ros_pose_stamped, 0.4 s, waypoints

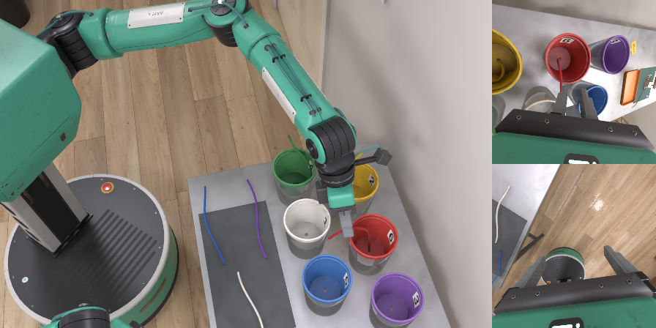R 644 -257 994, 0 0 -100, 0 -100 0, 110. L 836 209 967, 37 -23 -90, 49 -77 40, 22. Camera 1005 -273 1996, -35 41 -84, 83 56 -7
right_pose: {position: {x: 0.6442, y: -0.2567, z: 0.9940}, orientation: {x: 1.000, y: 0.000, z: -0.001, w: 0.000}}
right_gripper: {position: 0.1100}
left_pose: {position: {x: 0.8359, y: 0.2091, z: 0.9667}, orientation: {x: 0.930, y: 0.292, z: 0.146, w: 0.171}}
left_gripper: {position: 0.0222}

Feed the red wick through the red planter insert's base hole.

right_pose: {position: {x: 0.6435, y: -0.2575, z: 0.9939}, orientation: {x: 1.000, y: 0.000, z: 0.000, w: 0.000}}
left_pose: {position: {x: 0.8041, y: 0.2079, z: 1.0364}, orientation: {x: 0.931, y: 0.285, z: 0.147, w: 0.174}}
left_gripper: {position: 0.0836}
